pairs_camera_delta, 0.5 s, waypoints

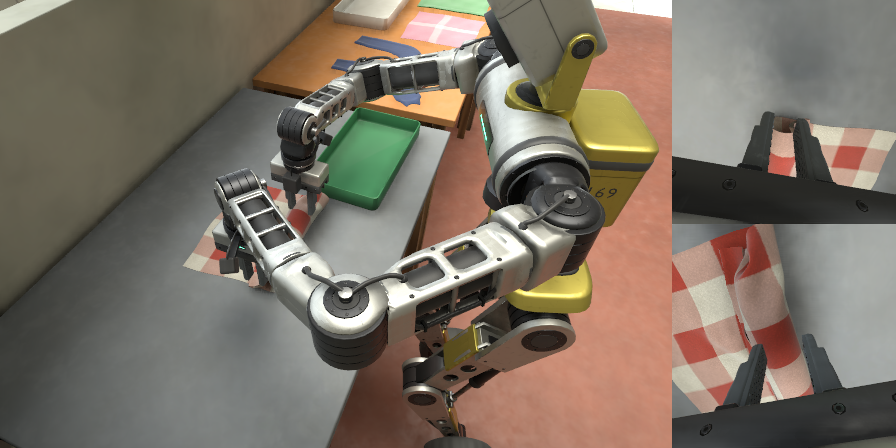R -76 -40 993, -1 68 73, 92 30 -27, 37. L -149 95 836, -1 69 73, -92 -29 27, 21. Base. Camera 1582, -1 -69 -72

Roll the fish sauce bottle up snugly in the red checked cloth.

R: position x=+5 y=+52 z=-30 rotation rx=+0.2 ry=-0.2 rz=+0.2 grip=+3 | L: position x=+37 y=+44 z=-79 rotation rx=-0.2 ry=+0.7 rz=-0.4 grip=+2 | base forward=+0 left=+0 turn_left=+0.0
